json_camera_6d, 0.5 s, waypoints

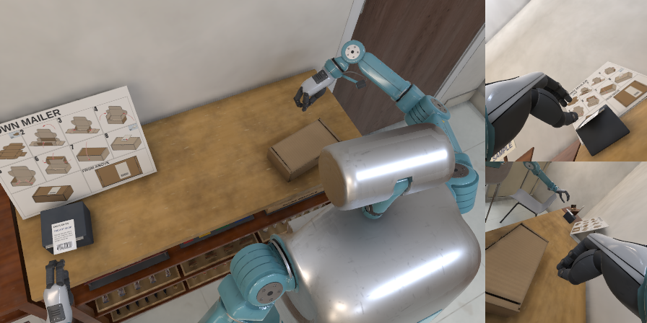R 197 -177 1292, -22 56 80, -88 24 -41, 0, tips 13 40 123, 22 48 125, 4 49 125. L -459 276 1028, -27 -54 80, 9 81 58, 24, tips 15 -27 124, 21 -66 125, 4 -66 126. Base. Camera 1964, 3 -50 -87
{"right": {"position": [0.197, -0.177, 1.292], "rotation": [0.420, 0.794, -0.440, -0.880, 0.238, -0.411], "gripper": 0.000, "thumb": [0.013, 0.040, 0.123], "index": [0.022, 0.048, 0.125], "middle": [0.004, 0.049, 0.125]}, "left": {"position": [-0.459, 0.276, 1.028], "rotation": [0.958, -0.230, 0.173, 0.090, 0.809, 0.580], "gripper": 0.024, "thumb": [0.015, -0.027, 0.124], "index": [0.021, -0.066, 0.125], "middle": [0.004, -0.066, 0.126]}, "base": [0.000, 0.000, 0.000]}

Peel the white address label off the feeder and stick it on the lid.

{"right": {"position": [0.196, -0.176, 1.292], "rotation": [0.420, 0.794, -0.440, -0.880, 0.238, -0.410], "gripper": 0.000, "thumb": [0.014, 0.043, 0.123], "index": [0.022, 0.050, 0.125], "middle": [0.004, 0.049, 0.125]}, "left": {"position": [-0.468, 0.275, 1.067], "rotation": [0.958, -0.231, 0.173, 0.090, 0.809, 0.580], "gripper": 0.024, "thumb": [0.015, -0.027, 0.124], "index": [0.021, -0.066, 0.126], "middle": [0.004, -0.066, 0.126]}, "base": [0.000, 0.000, 0.000]}
